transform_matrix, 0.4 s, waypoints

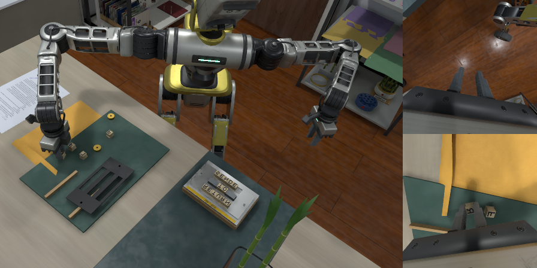R 337 -488 29, 0 0 -100, -98 20 0, 17. L 280 399 120, 0 0 -100, -99 -14 0, 28. Base. Camera 1073 -147 1075, -63 11 -77, 2 99 13
right matrix: -0.196 -0.981 0.000 0.337 -0.981 0.196 0.001 -0.488 -0.001 0.000 -1.000 0.029; gripper: 0.017
left matrix: 0.143 -0.990 -0.003 0.280 -0.990 -0.143 -0.002 0.399 0.002 0.003 -1.000 0.120; gripper: 0.028
base: 0.000 0.000 0.000

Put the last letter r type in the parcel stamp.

right matrix: -0.196 -0.981 0.001 0.338 -0.981 0.196 0.002 -0.488 -0.002 0.000 -1.000 0.040; gripper: 0.013
